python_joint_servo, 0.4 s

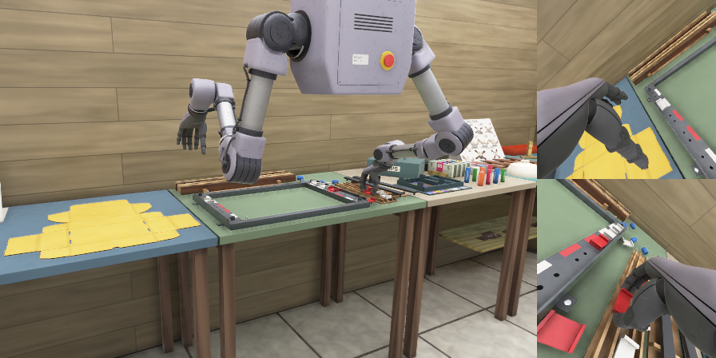R joints -21 31 100 24 -38 9, 378 -435 33, 4 1 -100, 100 0 4, 43, tips 15 17 124, 23 75 125, 5 75 126, -11 40 66, -27 38 59. L joints 1 11 133 9 -96 8, 430 300 256, 0 0 -100, -100 0 0, 96, tips 15 12 123, 26 -105 124, 5 -106 125, -16 -106 122, -40 -102 103. Torso joints 731. Base. Camera -905 716 462, 87 -45 -22, -46 -89 0
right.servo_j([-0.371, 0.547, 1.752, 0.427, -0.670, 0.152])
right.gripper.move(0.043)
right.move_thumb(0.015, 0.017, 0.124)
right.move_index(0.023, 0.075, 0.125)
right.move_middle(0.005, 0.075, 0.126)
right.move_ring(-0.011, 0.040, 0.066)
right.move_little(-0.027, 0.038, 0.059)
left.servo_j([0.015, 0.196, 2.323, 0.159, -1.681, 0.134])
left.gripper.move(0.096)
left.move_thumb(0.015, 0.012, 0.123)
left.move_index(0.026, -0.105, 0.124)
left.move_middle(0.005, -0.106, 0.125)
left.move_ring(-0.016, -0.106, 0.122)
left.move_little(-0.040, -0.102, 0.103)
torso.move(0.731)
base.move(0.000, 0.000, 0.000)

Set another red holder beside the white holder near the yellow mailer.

right.servo_j([-0.386, 0.571, 1.793, 0.420, -0.691, 0.189])
right.gripper.move(0.025)
right.move_thumb(0.019, 0.062, 0.107)
right.move_index(0.021, 0.050, 0.119)
right.move_middle(0.005, 0.051, 0.117)
right.move_ring(-0.011, 0.040, 0.061)
right.move_little(-0.027, 0.038, 0.055)
